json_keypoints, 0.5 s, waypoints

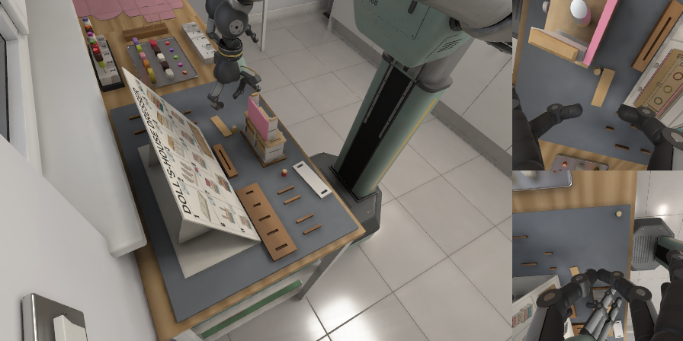R 460 -261 1004, -1 1 -100, -100 -1 1, 0, tips 0 -9 144, 23 90 139, 0 6 146, -23 91 138. L 515 -113 916, 6 0 -100, 93 36 5, 41, tips 0 34 132, 23 -100 131, 0 -25 130, -23 -103 129. Base. Camera 761 483 1471, -30 -50 -81, -89 46 5
{"right": {"points": [461.5, -261.9, 1123.8, 470.3, -260.6, 1003.7, 450.3, -260.8, 1003.9], "thumb": [0.0, -8.7, 144.2], "index": [23.0, 89.9, 138.5], "middle": [0.0, 5.9, 145.8], "ring": [-23.0, 90.8, 138.3]}, "left": {"points": [508.2, -112.6, 1035.8, 543.8, -101.7, 917.7, 486.5, -123.5, 914.4], "thumb": [0.0, 33.8, 131.7], "index": [23.0, -100.5, 131.2], "middle": [0.0, -25.3, 130.3], "ring": [-23.0, -102.9, 129.0]}, "base": [0.0, 0.0, 0.000]}

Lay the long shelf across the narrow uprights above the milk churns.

{"right": {"points": [461.5, -262.1, 1123.8, 470.2, -260.9, 1003.7, 450.2, -261.1, 1003.9], "thumb": [0.0, -6.2, 142.9], "index": [23.0, 89.4, 138.6], "middle": [0.0, 2.6, 144.4], "ring": [-23.0, 90.7, 138.4]}, "left": {"points": [540.5, -129.6, 953.4, 569.3, -126.2, 833.5, 511.9, -133.1, 833.4], "thumb": [0.0, 27.8, 128.8], "index": [23.0, -103.1, 129.4], "middle": [0.0, -25.8, 130.7], "ring": [-23.0, -103.4, 129.0]}, "base": [0.1, -0.1, 0.000]}
